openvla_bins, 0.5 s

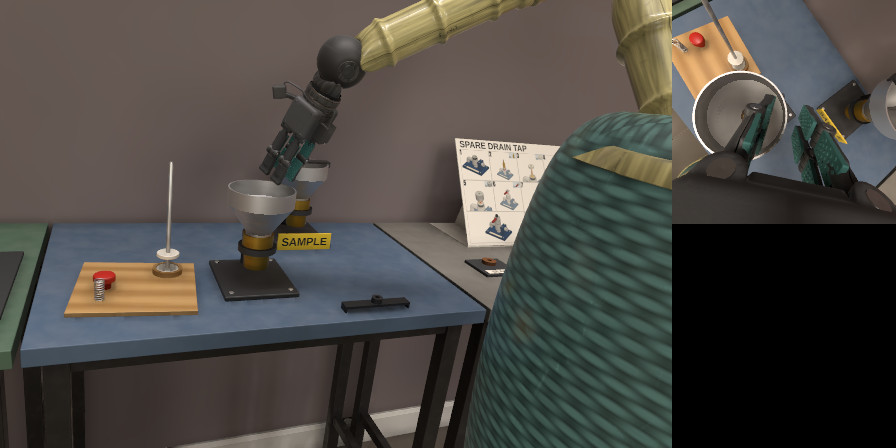R -105 -106 991, -50 73 47, 49 -21 85, 34. Camera 1215, 13 -94 -30

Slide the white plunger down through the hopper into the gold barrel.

80 96 90 131 117 129 84
